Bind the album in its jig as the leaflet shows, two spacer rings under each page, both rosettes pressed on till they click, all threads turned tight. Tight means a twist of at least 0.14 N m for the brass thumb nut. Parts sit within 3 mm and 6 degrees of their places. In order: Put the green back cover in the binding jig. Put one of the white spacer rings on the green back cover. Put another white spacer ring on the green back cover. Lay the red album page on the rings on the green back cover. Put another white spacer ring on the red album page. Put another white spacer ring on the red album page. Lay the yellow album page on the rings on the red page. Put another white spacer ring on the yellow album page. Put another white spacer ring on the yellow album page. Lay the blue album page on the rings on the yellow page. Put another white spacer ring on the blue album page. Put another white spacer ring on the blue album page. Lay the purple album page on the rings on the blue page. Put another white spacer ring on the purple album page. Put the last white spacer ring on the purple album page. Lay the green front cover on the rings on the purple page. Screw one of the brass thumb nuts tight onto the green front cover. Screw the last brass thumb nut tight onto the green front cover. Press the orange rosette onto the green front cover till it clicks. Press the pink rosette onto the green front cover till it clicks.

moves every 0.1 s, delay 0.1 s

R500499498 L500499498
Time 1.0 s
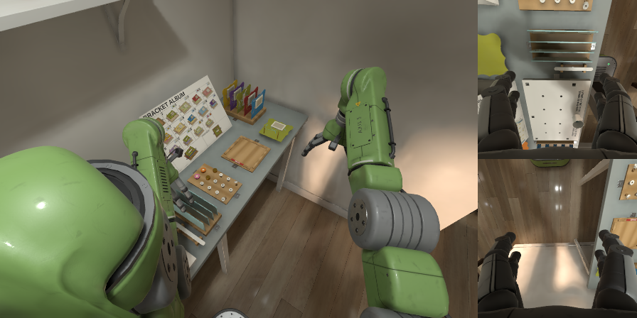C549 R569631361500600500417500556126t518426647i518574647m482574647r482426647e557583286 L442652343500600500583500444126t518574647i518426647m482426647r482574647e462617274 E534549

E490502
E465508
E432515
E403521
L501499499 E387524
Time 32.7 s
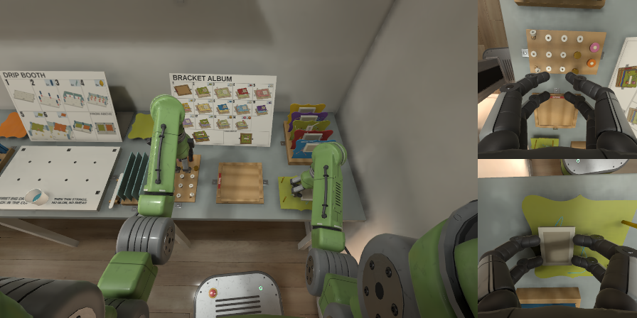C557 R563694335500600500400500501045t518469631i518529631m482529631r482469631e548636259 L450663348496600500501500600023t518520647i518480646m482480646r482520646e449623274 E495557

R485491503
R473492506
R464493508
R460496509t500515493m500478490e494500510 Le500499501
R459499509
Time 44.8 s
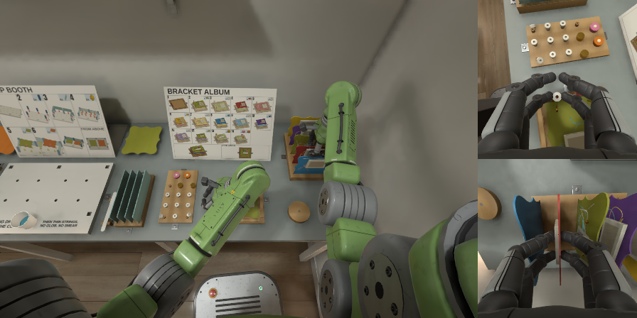C557 R569666365500600500500500600003t518491646i518510646m482510646r482492646e554612289 L474679320446583512520500598000t518508644i518492643m482487645r482513645e459631253 E495557

L499500499500500499500i500507497
L499499499t500502501i500498502m500505499r500495499
Lt500504502i500495503m500502500r500498500
Li500496502
Lt500498499i500503499m500508497r500492497
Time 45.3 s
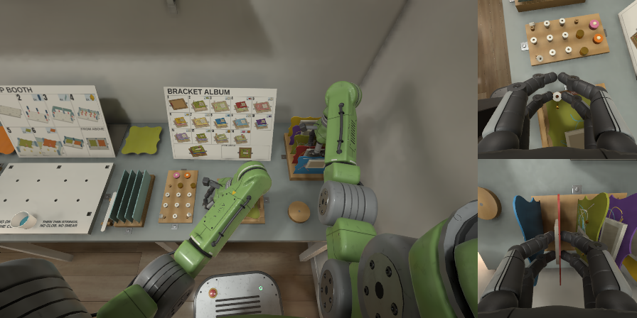C558 R570666365500600500500500600003t518491646i518510646m482510646r482491646e554612289 L474679320447584512521500598002t518509645i518491645m482486646r482514646e459631252 E495557

L502500498t500493497i500510495m500514494r500485494
L508502497t500493497m500514494
L512502497t500496498i500506497r500487495
L512502497t500503501i500497501m500504499r500496499
L508502497t500504501i500495502m500502499r500498499
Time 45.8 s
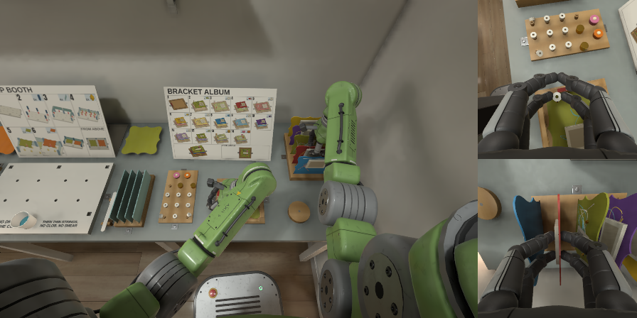C558 R570666365500600500500500600003t518491646i518510646m482510646r482491646e554612289 L478680320446584512521500598000t518506644i518494643m482487646r482513646e461630253 E495557

L504500498t500503501r500498499
L501501499t500498499i500502499m500508497r500492497
L499503499t500493497i500510496m500514494r500486494
L499504499t500493497i500510495m500515494r500486494
L499505499i500507497m500514494r500486494
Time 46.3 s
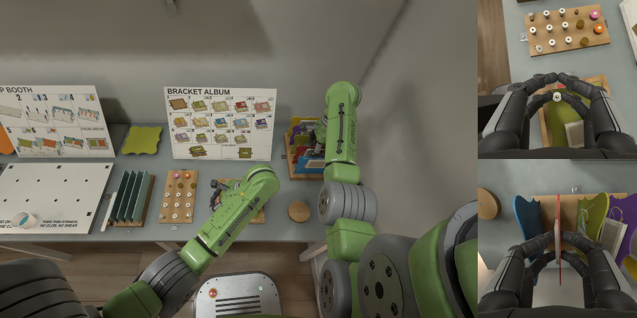C558 R570666365500600500500500600003t518491646i518510646m482510646r482491646e554612289 L479681319446584511521500598000t518506644i518494643m482487645r482513645e462630254 E495557

L499504498t500502501i500498501m500505499r500495499
Lt500504501i500495502m500502499r500498499
Lt500503501m500502499r500498499
Lt500500501i500499500m500505498r500495498
Lt500495498i500507497m500511496r500488496
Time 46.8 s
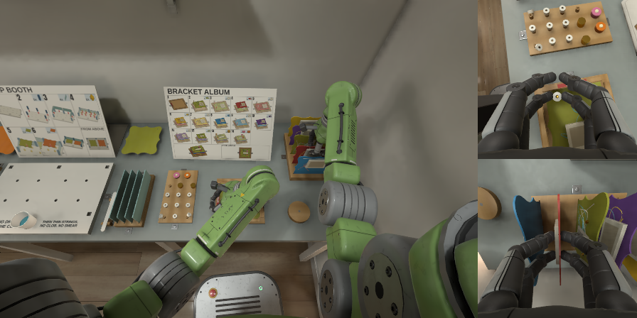C558 R570666365500600500500500600003t518491646i518510646m482510646r482491646e554612289 L479682319447584512521500598003t518509645i518490645m482486646r482514646e462631254 E495557

Lt500492497i500511495m500515494r500485494
R499493499t500515492i500477488m500475487r500523487 L499504499t500492496i500511495m500517493r500483493
R499482499t500520489i500471483m500469482r500529482 L499512499t500497498i500505498m500512495r500488495
R499469499m500468481r500529482 L499518499t500499499i500503499m500510496r500490496e501509501
R499458498i500471483r500530482 L499518498t500506501i500495501m500502498r500497498e501509501
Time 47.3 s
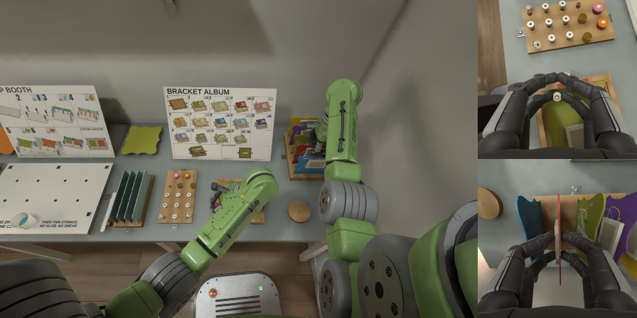C558 R569662365500600500500500600002t518492646i518510646m482510646r482492646e554611289 L479686319446584511521500598000t518506644i518494643m482487645r482513646e462631253 E495557

R499456497m500469482 L499513497t500513502i500486503m500494500r500506500
R499448499 L499505499t500515502i500484503m500491501r500509501
R499444500 Lt500510502m500491502r500509502
R499443500 L500500500t500504501m500495501r500505501
R497448501500502502500e502465509
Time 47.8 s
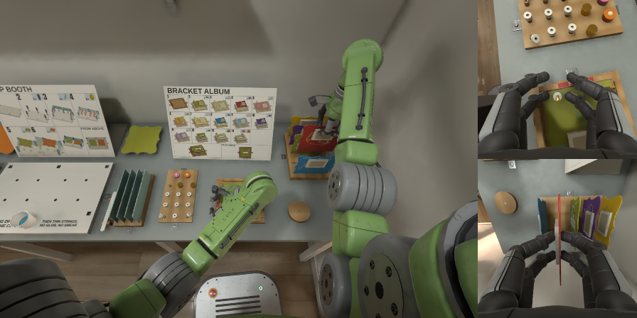C557 R570635365500600501500499600002t518492645i518510646m482510646r482492646e555596291 L479690319446584511521500598027t518522646i518479646m482478646r482522647e462633254 E495557

R493458502500506505500e503472509 Le500499500
R488472505501511508500e503481509 L499493499e500501500
R482487508501516511500e504494508 L499483499e500502499
R481496509501517512500 L499474499
R484498508502514511500 L499471499
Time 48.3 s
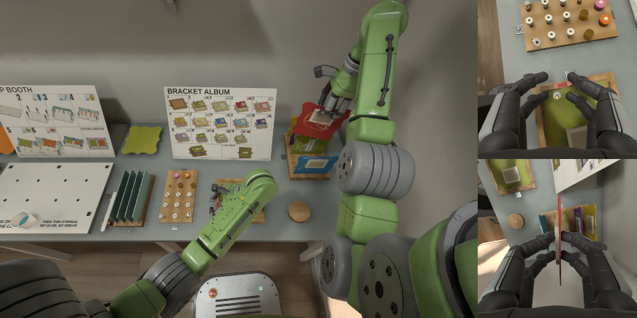C557 R563620368487599503519499598002t518492645i518510646m482510646r482492646e556584295 L479686319447584512521499598029t518523647i518478646m482477646r482522647e462634254 E495557

R490498504502509507500 L491475498500501500500t500499500m500501500r500499500
R495499500501504503500 L477485495500502500500t500494498i500507498m500508498r500491497
L463494493500503501500t500498500i500501501m500502500r500498500
L454498491499504501500t500496499i500504499m500505499r500495499
L450500491500505500500t500491497i500512496m500513496r500487496
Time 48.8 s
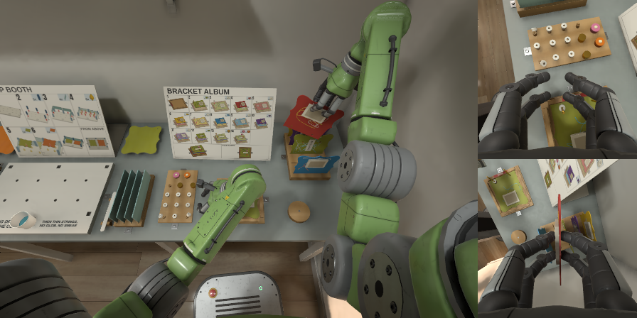C557 R559620370479598507530500595002t518492645i518510646m482510646r482492646e557585295 L465677317448584514526500597022t518519646i518480646m482482646r482518646e453634246 E495557

L450501491500505500500t500501501i500500501m500498501r500502501
L452506491500505501500i500496502
L456513491500504501500t500506502
R500499499 L463517493501503501500m500497501
L473517495
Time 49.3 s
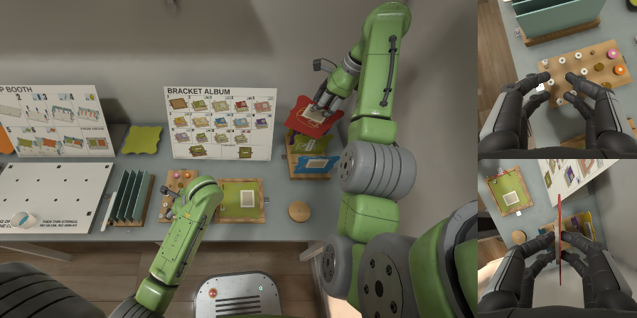C557 R560620371479598507530500595002t518492645i518510646m482510646r482492646e557585295 L443681313449584517533500594023t518520647i518481646m482480647r482519647e446638233 E495557

L484512496500501501500
L494505498
L498501499
hold
hold
L500504499
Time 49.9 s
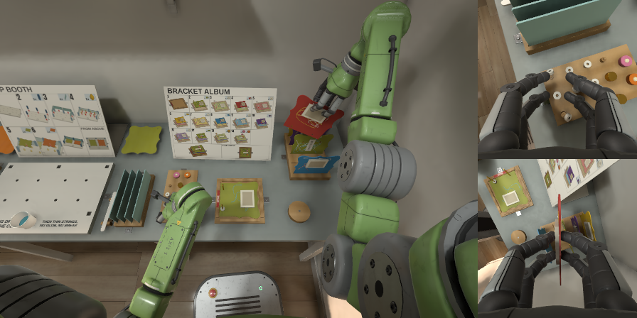C557 R560620371479598507530500595002t518492645i518510646m482510646r482492646e557585295 L437685312449584518534500594023t518520647i518480646m482480647r482520647e444639228 E495557

L500508499
L500509499
L500508499t500497500i500502500m500503500r500497500
L500508499t500495500i500505500m500505500r500495500
L500508499t500495500m500506500r500495500
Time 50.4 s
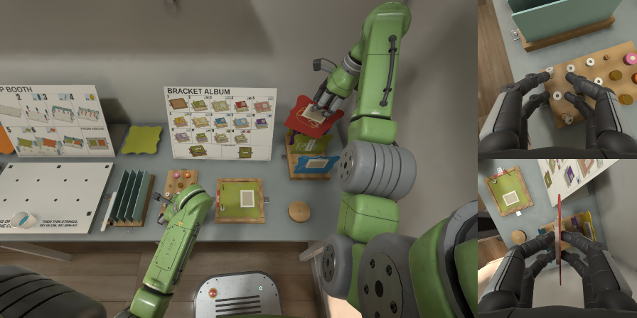C557 R560620371479598507530500595002t518492645i518510646m482510646r482492646e557585295 L437689312449584518534500594022t518519647i518481646m482481647r482519647e444639228 E495557

L499505499t500495500i500505500m500506500r500495500
Lt500498499i500502499m500503499r500498499
Lt500495498i500507498m500507497r500492497
Lt500492496i500512495m500513494r500487494
Lt500491496i500514494m500516493r500483493
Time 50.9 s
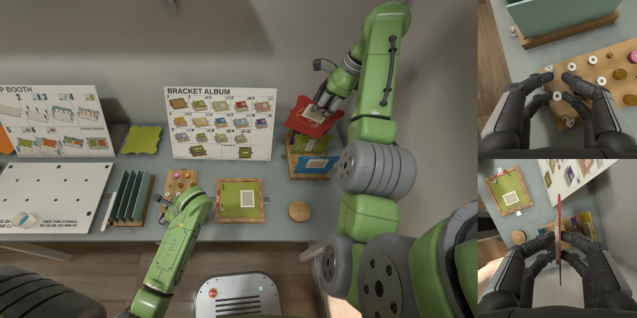C557 R560620371479598507530500595002t518492645i518510646m482510646r482492646e557585295 L437691312449584518534500594009t518512646i518487646m482487646r482514646e444639228 E495557

L500498499
L500493499t500499500i500502499m500511496r500489496
L502487500t500504502i500494502m500503499r500497499
L508481505
L517478512500499500500t500501501i500498501m500506498r500494498
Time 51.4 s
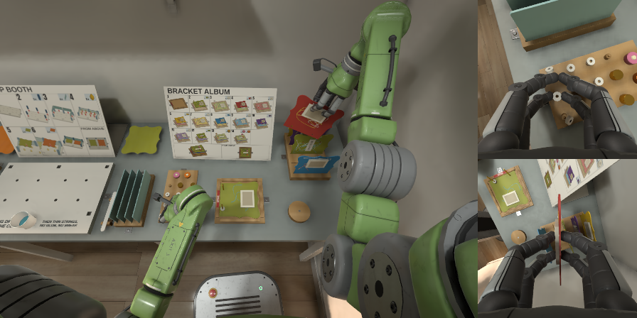C557 R560620371479598507530500595002t518492645i518510646m482510646r482492646e557585295 L437688313449584519534500594000t518508644i518494643m482487646r482513646e444639228 E495557

L528481521500497500500t500495498i500507497m500513495r500487495
L537486528500496500500t500493496i500511495m500516493r500484493
L542492532500495500500t500494497i500509496
L543495532500495500500t500499499i500502499m500511495r500489495
L543496532500495499500t500504502i500494503m500503499r500497499
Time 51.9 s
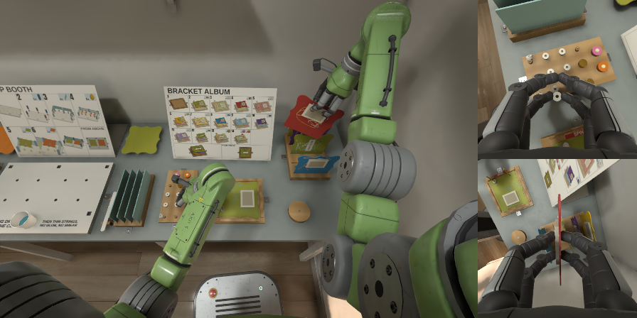C557 R560620371479598507530500595002t518492645i518510646m482510646r482492646e557585295 L453680325447584516529500596000t518507644i518495642m482487646r482513646e452637246 E495557

L542497531501495499500
L534497525501496499500t500501501i500498501m500506498r500494498
L524498517500498499500t500495498i500507497m500513495r500487495
L512499508500499499500t500493496i500511495m500516493r500484493
L503499501t500494497
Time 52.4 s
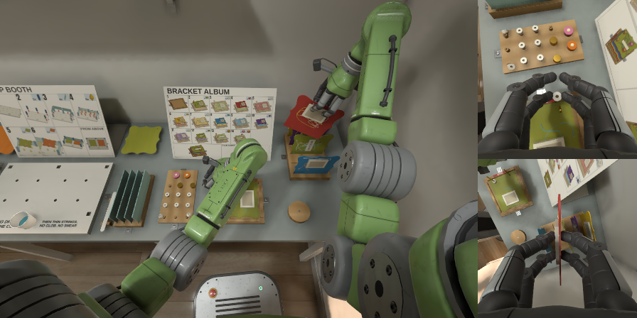C558 R560620370479598507530500595002t518492645i518510646m482510646r482492646e556585295 L473679339446583511521501598000t518509645i518492644m482487646r482513646e466630267 E495557

Lt500499500i500502499m500511496r500489496
Lt500504502i500494502m500503499r500497499
hold
Lt500501500i500498501m500506498r500494498
L499500500t500495498i500507497m500513495r500487495
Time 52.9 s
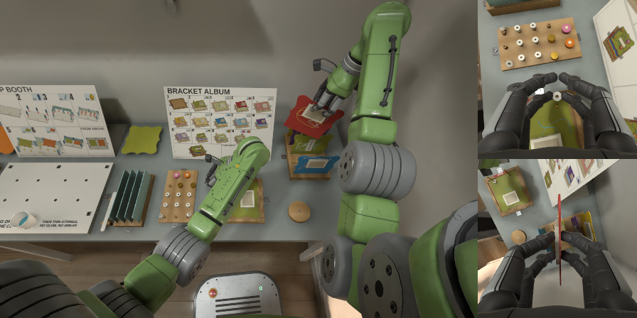C558 R560620370479598507530500595002t518492645i518510646m482510646r482492646e557585295 L474678340446584511521500598003t518510645i518491644m482486646r482514646e467630268 E495557

Lt500493497i500511495m500516493r500484493
L498500499
Lt500499499i500502499m500511495r500489495
Lt500504501i500494502m500503499r500497499
hold
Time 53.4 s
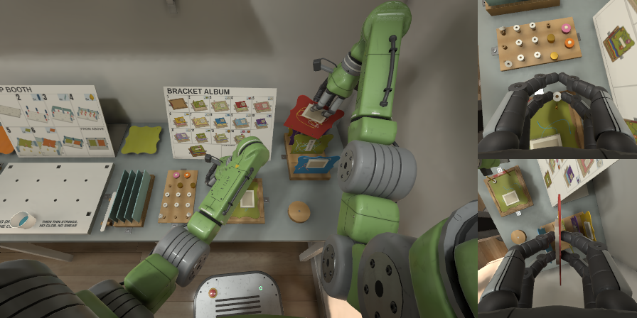C558 R560620370479598507530500595002t518492645i518510646m482510646r482492646e557585295 L474679340446584511521500598000t518507644i518495643m482487646r482513646e466630267 E495557

L503500498t500501501i500498501m500506498r500494498
L509501497t500495498i500507497m500513495r500487495
L512501497t500493497i500511495m500516493r500484493
L511501497i500509496
L508501497t500499500i500502500m500511496r500489496
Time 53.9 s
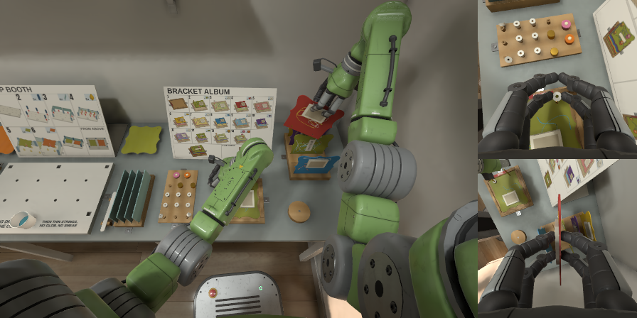C558 R560620370479598507530500595002t518492645i518510646m482510646r482492646e557585295 L477679340446584511521500598000t518507644i518495642m482487646r482513646e468629268 E495557

Lt500504502i500494503m500503499r500497499
L500501498
L499503499t500501501i500498501m500506498r500494498
L499504499t500495498i500507497m500513495r500487495
L499504499t500492496i500511495m500516493r500484493
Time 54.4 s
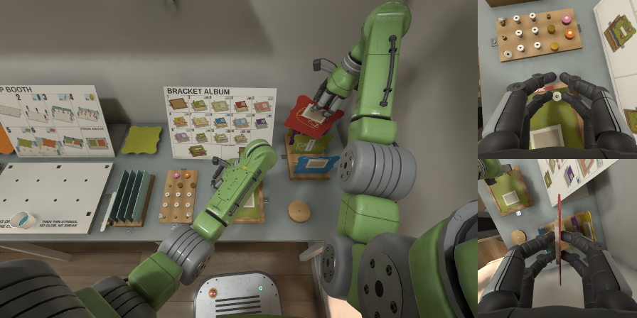C558 R560620370479598507530500595002t518492645i518510646m482510646r482492646e557585295 L479681339446584511521500598003t518510645i518491645m482486646r482513646e469629268 E495557

L499503499t500494497
Lt500499499i500502499m500511496r500489496
L499500499t500504502i500495502m500504499r500497499
hold
Lt500501501i500498501m500506498r500494498
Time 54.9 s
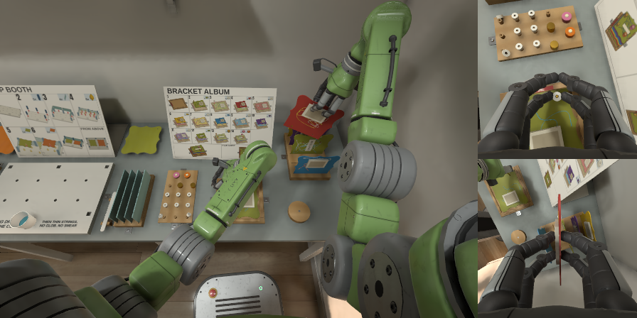C558 R560620370479598507530500595002t518492645i518510646m482510646r482492646e557585295 L479682339446584511521500598000t518508644i518494643m482487646r482513646e469629268 E495557

Lt500495498i500506497m500513495r500487495
Lt500493496i500510495m500516493r500484493
Lt500495497i500508496m500515493
L500498498t500500499i500501500m500510496r500490496
Lt500504502i500495503m500503499r500497499
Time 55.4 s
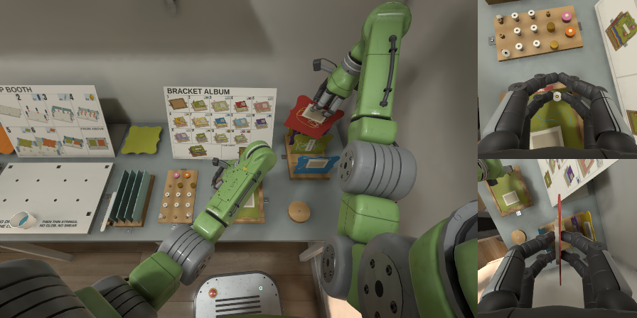C558 R560620370479598507530500595002t518492645i518510646m482510646r482492646e557585295 L479682339446584511521500598000t518507644i518495643m482487646r482513646e469629268 E495557

L499499499i500495502
Lt500501501i500498501m500506498r500494498
Lt500495498i500506497m500513495r500487495
L499502499t500493496i500510495m500516493r500484493
L499509499t500494497
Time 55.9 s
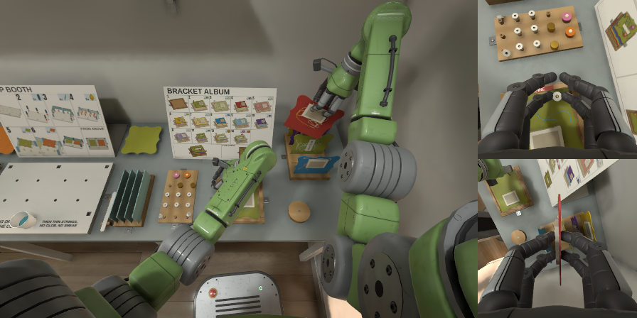C558 R560620370479598507530500595002t518492645i518510646m482510646r482492646e557585295 L479682339446584511521500598001t518509645i518492644m482487646r482513646e469629268 E495557

L499516499t500496499r500485494
L499519499t500502500i500499500m500508496r500492496
L499517498t500510502i500490503m500498500r500502500
L500509499t500514503i500484504m500491501r500509501
R498499498500501501500 L500502499t500512502i500485503m500490501r500509501
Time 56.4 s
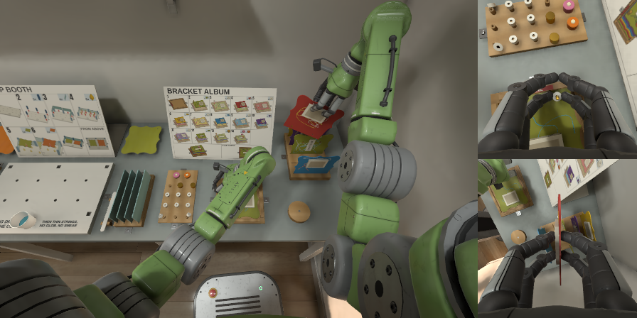C558 R560620370479598507530500595002t518492645i518510646m482510646r482492646e557585295 L479690339446584511521501598002t518511644i518492643m482486646r482514646e469631268 E495557

R493501495497505504500e501501501 Lt500506501
R487503492494510507500e501502501 Lm500497500
R482505490492514511500e501503500 Lr500501500
R480506489490516513500e502504498 L499497499
R480507488490517513500e502505496 L499485499e500499501
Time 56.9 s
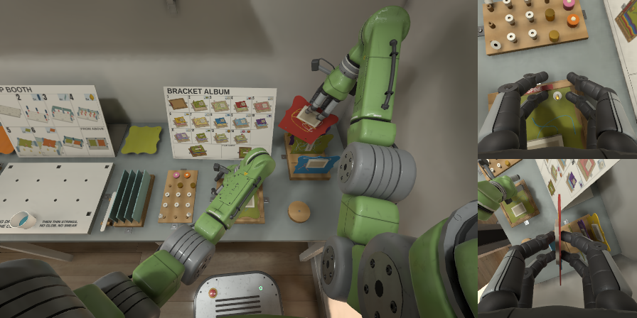C558 R553622367467595502545513588002t518492645i518510646m482510646r482492646e557586294 L479690339446584511521500598028t518522647i518478646m482477647r482523647e469631268 E495557

R479507488490517513500e501509494 L499474499e499497500
R479506488490517514500 L499469499500500499500
R479507487490517514500e501515491 L498468499500499497500t500504500i500497500m500497500r500503500
R478510486489517514500e500523489 L495472498499497490500t500509500i500491500m500491500r500509500
R477515483489516513500e498528486 L492475497498496482500t500514500i500486500m500486500r500514500
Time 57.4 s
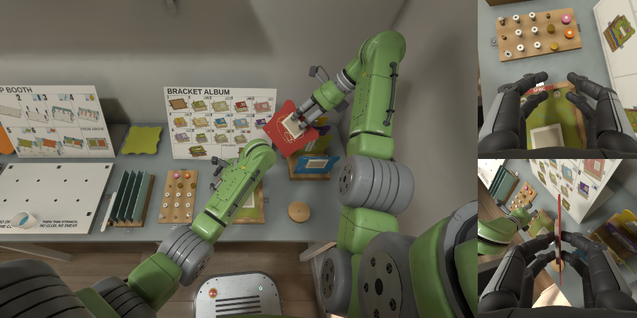C558 R543626362447585499562539568002t518492645i518510646m482510646r482492646e557591290 L479678339449585512521499598030t518523647i518477646m482477647r482523647e468629268 E495557

R475524478489514512500e495529479 L490476498497495477500t500516500i500483500m500483500r500517500e490495498
R473532474488513512500e493533475 L489476498497495476500t500517500i500482500m500482500r500518500
R473536472487512512500e492535473 L489476497497495475500t500517500i500482500m500482500r500518500
R473537470487511512500 L493478497497495475500t500517500i500482500m500482500r500518500
R473538471488511512500 L504484497497496476500t500517500i500482500m500482500r500518500
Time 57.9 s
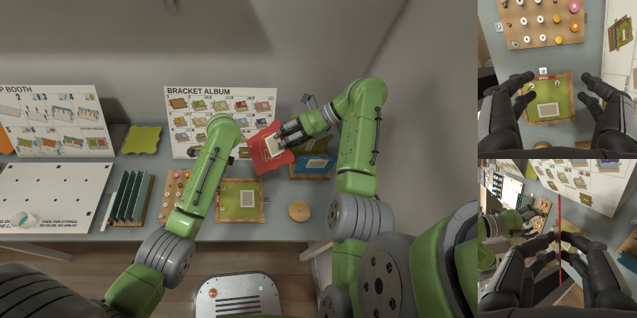C558 R530639350429571499565566538002t518492645i518510646m482510646r482492646e554608277 L476665338486599505512497599079t518548647i518453647m482453647r482547647e458625266 E495557

R473538473488511513500 L516490497497496476500t500518499i500482499m500482499r500518499
R472537478487510514500 L526495497497495476500t500515499i500482498m500483498r500518498e492496498
R472536483487509515500 L531499496497495477500t500516496i500483495m500483495r500517495e494499495
R477529488489507513500 L527501497498496481500t500513495i500486494m500486494r500514494
R484520492493505510500 L519501498499497486500t500511494
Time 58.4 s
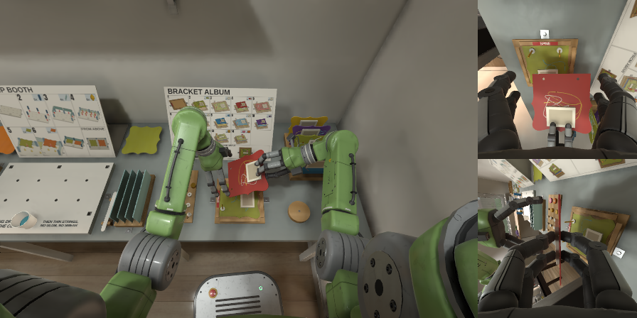C557 R514659338414551499550586508002t518492645i518510646m482510646r482492646e550620264 L487660337530595501502499600126t518575645i518424645m482425645r482576645e453623264 E495557

R492509496497502505500 L509500498499499492500
R497503498 Lt500501499
L500499499
R500499499
R500498499500501500500
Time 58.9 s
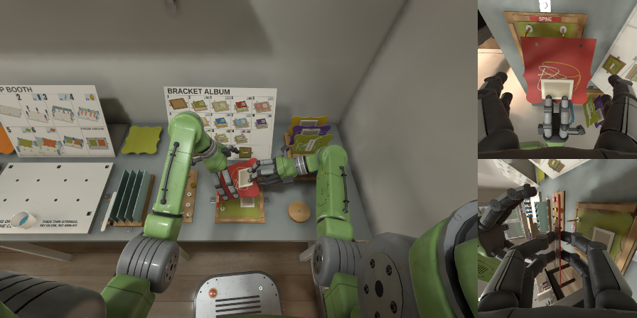C557 R509665336410543500543590500002t518492645i518510646m482510646r482492646e550623262 L492660336542591500500500600126t518585640i518416640m482416641r482584641e452624263 E495557

R500499499
L500500499
L500501499
hold
hold
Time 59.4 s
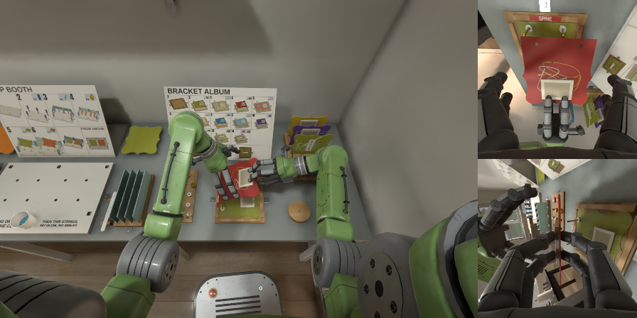C557 R509664336410543500543590500002t518492645i518510646m482510646r482492646e550623262 L492661336542591500500500600126t518584641i518416640m482416641r482584641e452624263 E495557

L501501499
L505509499
L508517499501501499500
L508519499
L507515499500500499500
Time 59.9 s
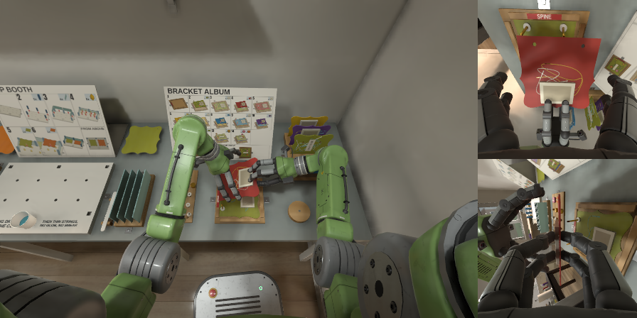C557 R509664336410543500543590500002t518492645i518510646m482510646r482492646e550623262 L495665336543590500501500600126t518584641i518416640m482416641r482584641e453626263 E495557

L506512499
L505510499
L503506498
hold
hold
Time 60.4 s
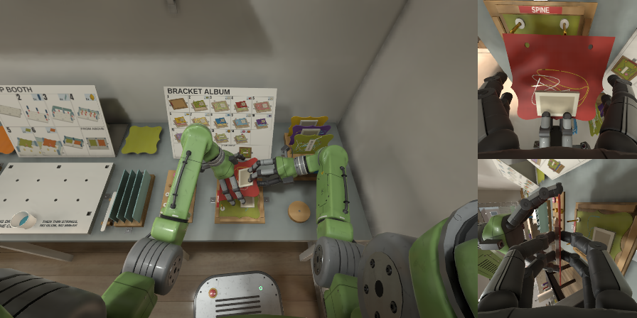C557 R509664336410543500543590500002t518492645i518510646m482510646r482492646e549623262 L498671336543590499501500600126t518584641i518416640m482416641r482584641e453628262 E495557

Lt500496502i500502501m500503502r500497502
Lt500491506i500508505m500508505r500491505
Lt500488506i500511506m500512506r500487506
Lt500490504i500511505m500512504r500488504
Lt500495500i500502500m500501500r500499500
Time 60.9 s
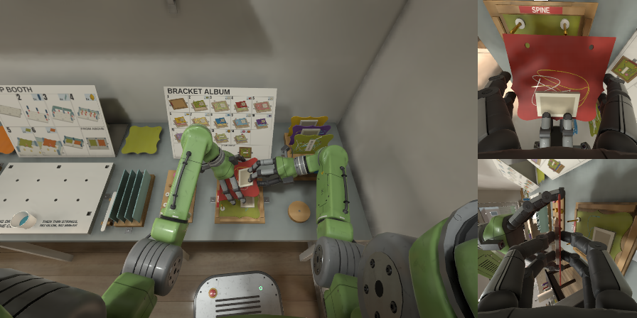C557 R509664336410543500543590500002t518492645i518510646m482510646r482492646e549623262 L498671336543590499501500600126t518576646i518422644m482423645r482577645e453628262 E495557

Lt500500499i500504501m500505502r500496502
Lt500496502i500511504m500513505r500488505
Lt500492503i500516505m500518505r500483505
Lt500491503i500514505m500516505r500483505
Li500512504m500515504
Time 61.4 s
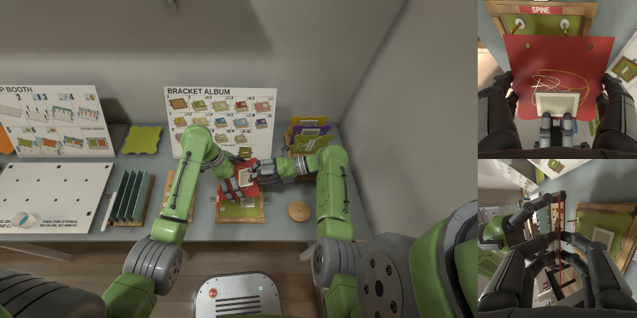C557 R509665336410543500543590500002t518492645i518510646m482510646r482492646e550623262 L498671336543590499501500600126t518574646i518427646m482427646r482574646e453628262 E495557

hold
Li500513504
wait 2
Rt500510495i500484493m500483492r500516492
Rt500499500i500499500m500499500r500501500
Ri500501500m500501500r500499500
Rt500499500i500501500m500501500r500499500
Rt500499499i500501499m500501499r500499499
Rt500498500i500502500m500502500r500498500
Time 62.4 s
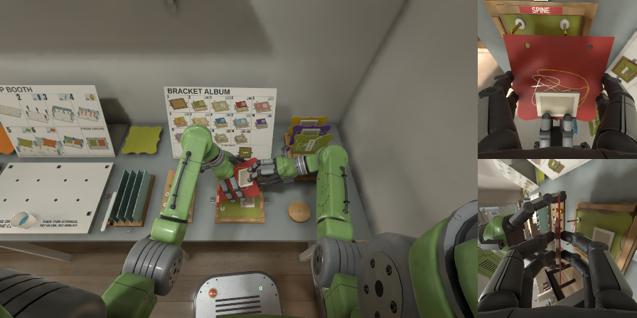C557 R509664336410543500543590500007t518490646i518512646m482512647r482490646e550623262 L498671336543590499501500600126t518574646i518427646m482427646r482574646e453628262 E495557

Rt500494500i500506500m500506500r500493500
Rt500494501i500506500m500506500
Rt500495501i500504500m500504500
Ri500501500m500501500
R506496499r500499500
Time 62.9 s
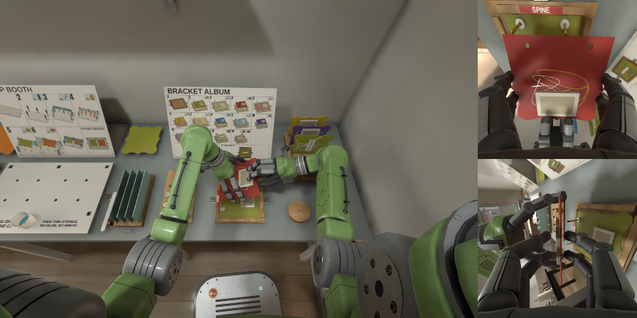C557 R509664336409542500542591500019t518483646i518518646m482518647r482483646e549623262 L498671336543590499501500600126t518574646i518427646m482427646r482574646e453628262 E495557

R518490499
R528485501502498498500
R533482504505496493500 Lt500491503i500512504m500514504
R534480508509494489500 L501501498501500503500
R532480512511493486500 L504505495501500507500
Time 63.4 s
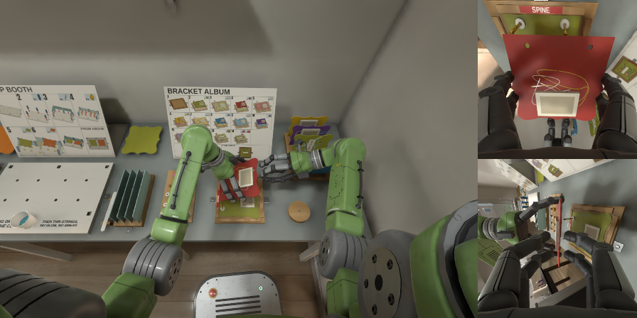C557 R522658337412548500548587506020t518482647i518518646m482518647r482483646e552619264 L498671336543590500501500600126t518574646i518427646m482427646r482574646e453628262 E495557

R526483511511492486500 L507510491500500512500
R519487508509494489500 L509514489500499517500
R512492505505496492500e503497507 L509515488500499519500
R505496502e501500504 L509515487500500519500
Re500501502 L508513489500500517500
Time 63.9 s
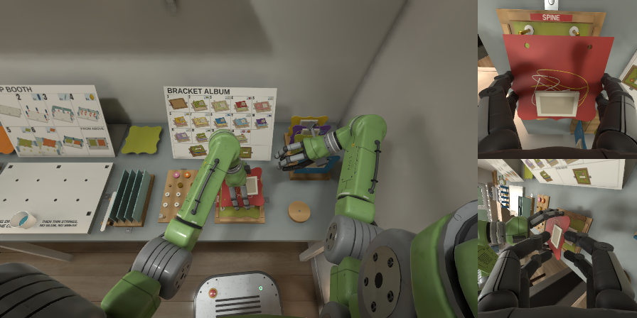C557 R534652342424564500562574524020t518482647i518518646m482518647r482483646e555614270 L501678331517599500500500600126t518574646i518426646m482427646r482574646e458628262 E495557

L507510492501500513500
L504506494501499508500
R499499498501500500500 L501502497500500503500
L499499499
hold
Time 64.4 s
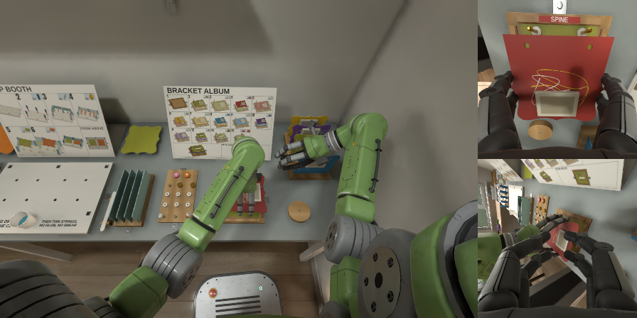C557 R534651342424564500563574525020t518482647i518518646m482518647r482483646e555614270 L503682328500600500500500600126t518574646i518426646m482427646r482574646e463628263 E495557

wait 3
R498500499
hold
Lt500490503r500485504
hold
hold
L494501499e498495499
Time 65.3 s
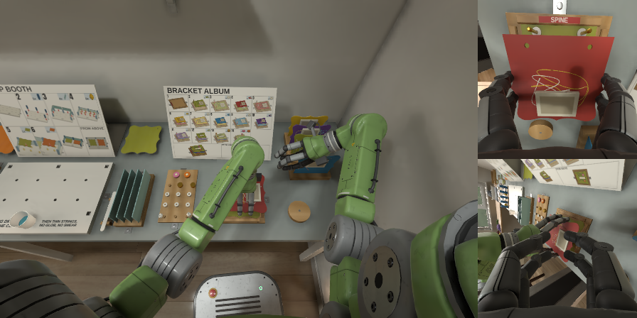C557 R533651342424564500563574525020t518482647i518518646m482518647r482483646e555614270 L503682328500600500500500600126t518573646i518426646m482427646r482574646e463628263 E495557

L489503499e496496498
L488503499e496500498
L489503499500500501500e497502499
Le498501500
L497500499
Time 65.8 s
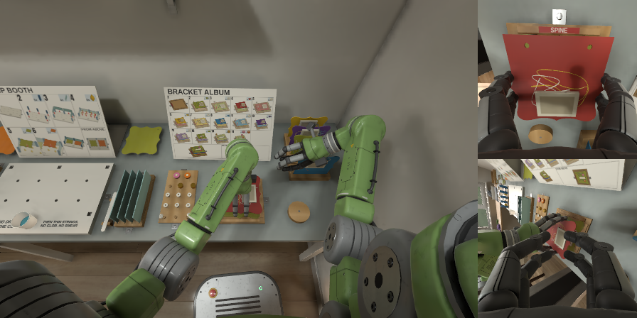C557 R533653342424564500562574525020t518482647i518518646m482518647r482483646e555615270 L499685329499600500500500600126t518573646i518426646m482427646r482574646e461628262 E495557

hold
hold
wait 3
L499499500
hold
L499499499
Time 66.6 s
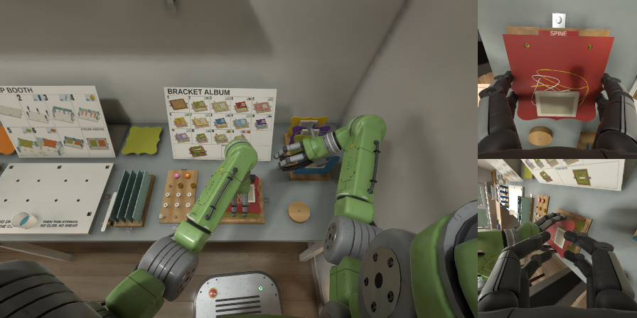C557 R533653342424564500562574525020t518482647i518518646m482518647r482483646e555615270 L498685329499600500500500600126t518573646i518426646m482427646r482574646e461628262 E495557

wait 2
L500499499500500499500
L500500499
L500503499
L499505499
L499505499
